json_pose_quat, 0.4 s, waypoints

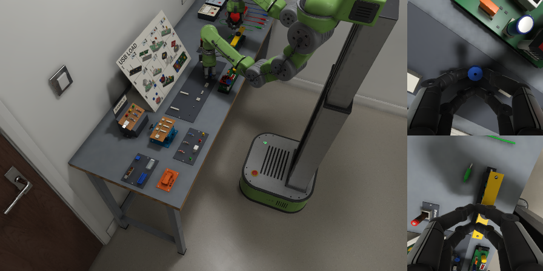R 474 -284 986, 0 0 -100, -97 -24 0, 0, tips 18 -7 146, 18 6 146, -18 5 146, -18 -8 146. L 508 10 871, 0 0 -100, -51 86 0, 21, tips 19 18 146, 18 -18 146, -18 -5 146, -18 7 146. Base. Camera 87 1127 1997, 22 -54 -81, -93 -37 -1
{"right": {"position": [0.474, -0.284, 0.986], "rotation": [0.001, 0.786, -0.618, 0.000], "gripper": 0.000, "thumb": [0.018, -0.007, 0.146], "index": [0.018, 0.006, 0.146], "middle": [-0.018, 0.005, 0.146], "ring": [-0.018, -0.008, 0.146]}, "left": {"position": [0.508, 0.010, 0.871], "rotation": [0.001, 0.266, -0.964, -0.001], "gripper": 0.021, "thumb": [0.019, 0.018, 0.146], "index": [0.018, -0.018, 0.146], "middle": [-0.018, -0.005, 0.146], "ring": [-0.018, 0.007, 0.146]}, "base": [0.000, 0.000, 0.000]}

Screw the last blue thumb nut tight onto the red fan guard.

{"right": {"position": [0.474, -0.281, 0.986], "rotation": [0.001, 0.785, -0.620, 0.000], "thumb": [0.018, -0.004, 0.145], "index": [0.018, 0.003, 0.145], "middle": [-0.018, 0.002, 0.144], "ring": [-0.018, -0.005, 0.145]}, "left": {"position": [0.508, 0.010, 0.874], "gripper": 0.005, "thumb": [0.019, 0.007, 0.142], "index": [0.018, -0.003, 0.140], "middle": [-0.018, 0.011, 0.138], "ring": [-0.018, -0.008, 0.138]}}
